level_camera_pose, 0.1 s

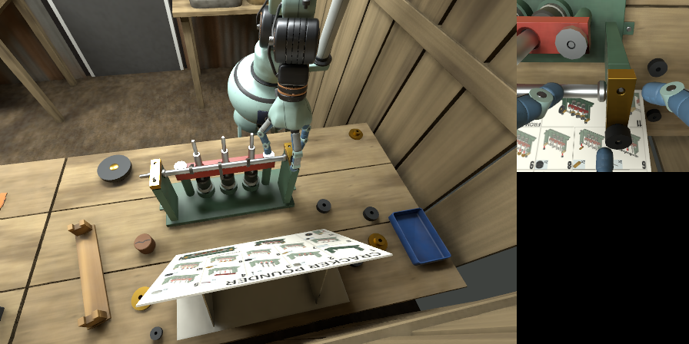R 89 472 383, 5 97 -23, 94 -12 -30, 80, tips 0 -48 147, 42 24 147, -41 26 146. Base. Camera 685, 3 82 57, 100 -4 0
R522618346505597477594488470080t500500500i500500500m500500500 B500500500

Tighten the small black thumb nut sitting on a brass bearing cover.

R526618346505597476594487469079i501501500m499495500
